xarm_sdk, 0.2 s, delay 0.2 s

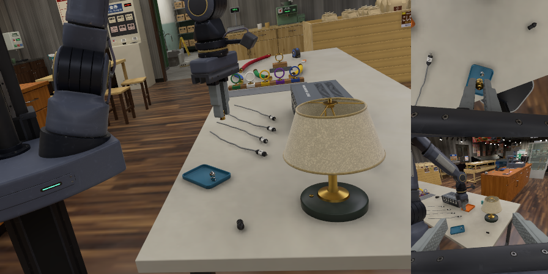R 366 -61 1186, 6 98 -17, 100 -6 5, 110. L 277 432 940, 0 0 -100, 38 -93 0, 12. Camera 916 58 1141, -84 43 -33, 49 86 -15
right.set_servo_cartesian([366.0, -60.8, 1186.4, 163.3, -80.0, 103.3])
right.set_gripper_position(850)
left.set_servo_cartesian([277.0, 431.7, 939.5, -179.9, 0.0, 22.1])
left.set_gripper_position(96)

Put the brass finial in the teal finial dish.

right.set_servo_cartesian([365.9, -60.8, 1186.4, 162.9, -80.0, 103.6])
left.set_servo_cartesian([211.8, 404.9, 866.3, -179.9, 0.1, 22.1])
left.set_gripper_position(3)
